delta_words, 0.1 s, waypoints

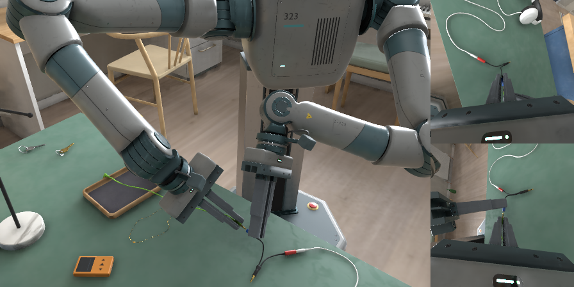R 39 607 587, 62 77 12, -60 57 -55, 5. L 84 607 558, -18 78 -60, -60 -57 -56, 8. Base. Camera 654, 0 57 82, 100 0 0

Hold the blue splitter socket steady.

R right 7 near 8 close 5 L up 1 tipaway 0 close 7 B500500500
